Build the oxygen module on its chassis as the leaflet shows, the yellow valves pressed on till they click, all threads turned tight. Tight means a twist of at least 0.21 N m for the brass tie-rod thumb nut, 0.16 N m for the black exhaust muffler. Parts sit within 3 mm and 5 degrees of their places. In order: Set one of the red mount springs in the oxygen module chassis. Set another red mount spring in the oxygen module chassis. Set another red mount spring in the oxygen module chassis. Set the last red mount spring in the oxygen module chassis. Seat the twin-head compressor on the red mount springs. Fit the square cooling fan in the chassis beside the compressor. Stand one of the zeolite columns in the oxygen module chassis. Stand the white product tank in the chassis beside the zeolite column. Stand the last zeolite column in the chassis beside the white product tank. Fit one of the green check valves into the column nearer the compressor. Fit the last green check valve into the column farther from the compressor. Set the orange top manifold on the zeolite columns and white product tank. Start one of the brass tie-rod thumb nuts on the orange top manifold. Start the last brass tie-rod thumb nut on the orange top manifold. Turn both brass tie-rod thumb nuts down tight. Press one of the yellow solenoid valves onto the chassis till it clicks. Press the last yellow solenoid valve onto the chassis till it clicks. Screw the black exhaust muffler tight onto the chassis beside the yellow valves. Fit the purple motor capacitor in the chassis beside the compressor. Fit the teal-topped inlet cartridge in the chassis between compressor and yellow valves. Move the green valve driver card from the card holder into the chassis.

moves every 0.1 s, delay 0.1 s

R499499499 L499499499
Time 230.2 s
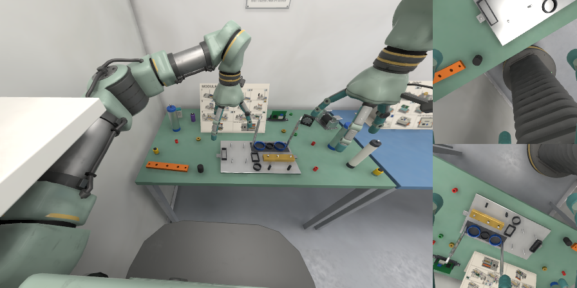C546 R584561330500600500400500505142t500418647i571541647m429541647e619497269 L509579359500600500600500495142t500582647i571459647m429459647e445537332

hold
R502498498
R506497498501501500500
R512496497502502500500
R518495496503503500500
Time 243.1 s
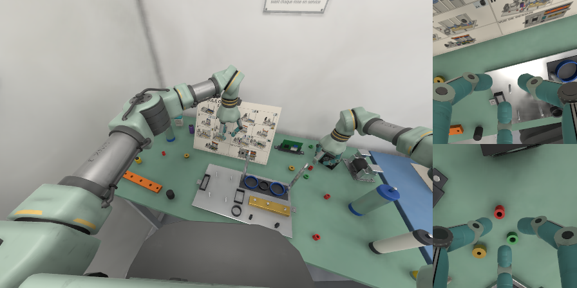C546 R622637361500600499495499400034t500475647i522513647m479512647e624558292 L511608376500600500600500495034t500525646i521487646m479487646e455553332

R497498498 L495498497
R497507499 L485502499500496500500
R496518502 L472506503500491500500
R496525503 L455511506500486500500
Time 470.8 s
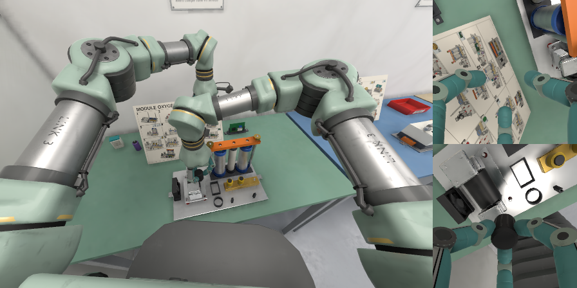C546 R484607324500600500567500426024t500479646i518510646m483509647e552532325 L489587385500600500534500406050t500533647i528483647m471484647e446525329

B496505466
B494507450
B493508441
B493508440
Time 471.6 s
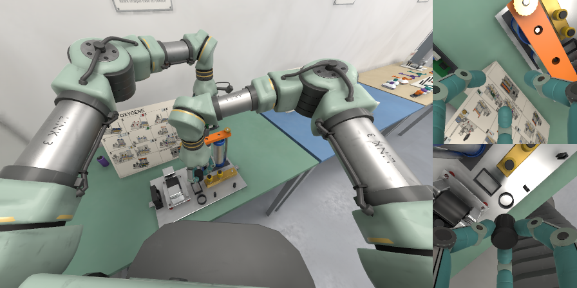C546 R484607324500600500567500426024t500479646i518510646m483509647e552532325 L489587385500600500534500406050t500533647i528483647m471484647e446525330

B498502483
B496505466
B494507450
B493507441
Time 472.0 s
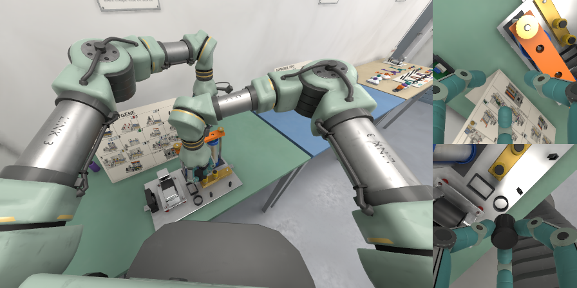C546 R484607324501600500567499426024t500479646i518510646m483509647e554532322 L489587385500600500534500406050t500533647i528483647m471484647e448525329

B493507440
B494507446
B495506459
B497503477
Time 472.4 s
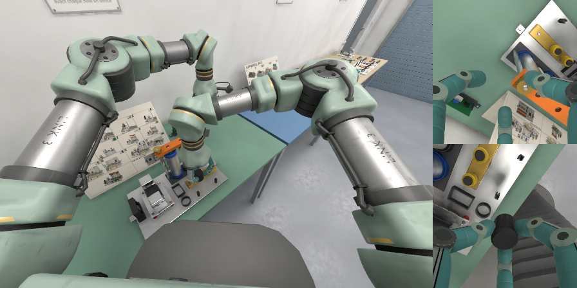C546 R484607324500600500567500426024t500479646i518510646m483509647e553532324 L489587385500600500534500406050t500533647i528483647m471484647e446525330

hold
hold
hold
hold
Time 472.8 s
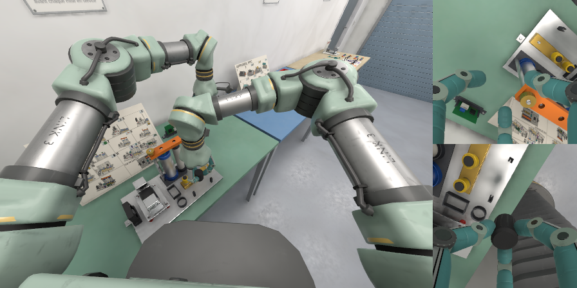C546 R484607324500600500567500426024t500479646i518510646m483509647e552532325 L489587385500600500534500406050t500533647i528483647m471484647e446525329

hold
R502503506 L488497492500494500500
R502508516 L473496488500487500500
R503514528 L456494484500480500500
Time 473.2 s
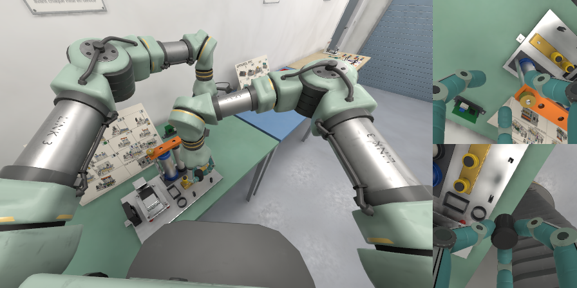C546 R484608326500600500567500426024t500479646i518510646m483509647e552533325 L487587384500600500538500408050t500533647i528483647m471484647e440524328

R502518535 L447493481500476500500
R503521542501499501500 L441493478500474500500
R504523546 L441492477500473500500
R506525546501499501500 L441492477500472500500
